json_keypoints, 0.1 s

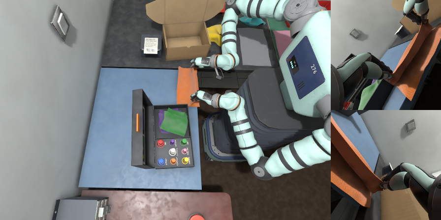R 430 -226 57, 36 -35 -86, 91 -7 41, 0, tips 13 36 105, 18 42 105, 4 38 105. L 436 -21 56, 40 -15 -91, -82 39 -42, 0, tips 12 -35 106, 19 -42 106, 6 -40 105. Base. Camera 601 379 870, -2 -39 -92, -100 1 2
{"right": {"points": [386.4, -183.1, 160.6, 420.5, -224.9, 53.0, 438.7, -226.2, 61.1], "thumb": [13.4, 36.0, 105.1], "index": [17.9, 41.9, 105.4], "middle": [3.8, 37.5, 105.2]}, "left": {"points": [388.2, -4.0, 164.8, 428.0, -17.6, 51.9, 444.3, -25.4, 60.4], "thumb": [11.9, -35.0, 105.6], "index": [19.1, -42.4, 105.6], "middle": [5.6, -39.9, 104.9]}, "base": [0.0, 0.0, 0.000]}

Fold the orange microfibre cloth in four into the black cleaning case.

{"right": {"points": [381.8, -182.3, 150.1, 415.3, -224.3, 42.3, 433.5, -225.8, 50.4], "thumb": [16.0, 62.6, 92.8], "index": [15.6, 23.4, 96.4], "middle": [4.2, 30.6, 101.0]}, "left": {"points": [382.9, -3.8, 154.3, 423.0, -16.8, 41.5, 439.4, -24.6, 50.0], "thumb": [16.0, -64.0, 92.5], "index": [15.2, -23.4, 96.2], "middle": [4.3, -32.7, 100.8]}, "base": [-0.1, 0.0, 0.000]}
